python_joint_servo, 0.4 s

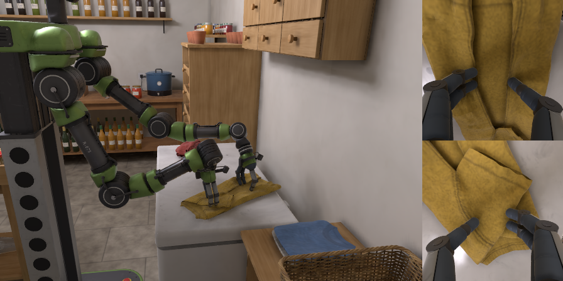R joints 0 14 103 43 -110 97, 551 -147 882, 12 1 -99, 16 -99 1, 44, tips 0 -31 146, 12 30 147, -12 30 147. L joints -17 46 48 31 -69 123, 729 -28 871, 3 2 -100, 36 -93 -1, 50, tips 0 34 145, 12 -33 146, -12 -33 146. Torso joints 597. Base. Camera 392 -1189 1484, 14 94 -32, 99 -15 1
right.servo_j([-0.003, 0.247, 1.791, 0.757, -1.925, 1.687])
right.gripper.move(0.044)
right.move_thumb(0.000, -0.031, 0.146)
right.move_index(0.012, 0.030, 0.147)
right.move_middle(-0.012, 0.030, 0.147)
left.servo_j([-0.297, 0.810, 0.838, 0.542, -1.208, 2.144])
left.gripper.move(0.050)
left.move_thumb(0.000, 0.034, 0.145)
left.move_index(0.012, -0.033, 0.146)
left.move_middle(-0.012, -0.033, 0.146)
torso.move(0.597)
base.move(0.000, 0.000, 0.000)

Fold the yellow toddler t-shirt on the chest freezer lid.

right.servo_j([-0.002, 0.237, 1.772, 0.751, -1.901, 1.667])
left.servo_j([-0.298, 0.813, 0.826, 0.543, -1.201, 2.140])
left.move_thumb(0.000, 0.034, 0.146)
